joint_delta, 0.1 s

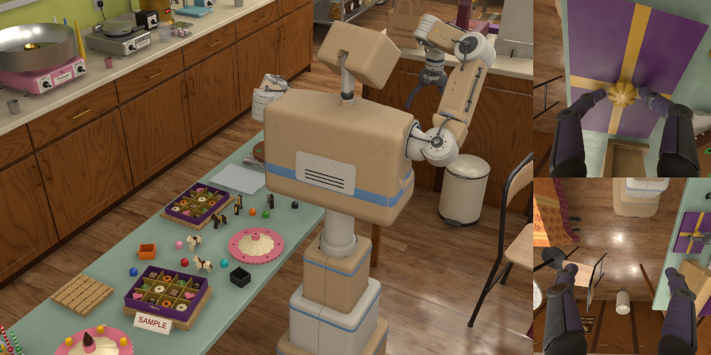R joints 138 7 -112 82 -84 48 68, 385 -139 426, 0 0 -100, 0 100 0, 126, tips 0 -74 146, 0 74 147. L joints 78 32 -109 93 -65 -12 75, 365 258 36, 0 0 -100, -25 97 0, 48, tips 0 33 146, 0 -32 146. Torso joints 630. Base. Camera -1415 -617 1298, 71 45 -54, 52 -85 -3

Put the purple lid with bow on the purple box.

L500500500500500500500494t500495500i500505500 B500500500
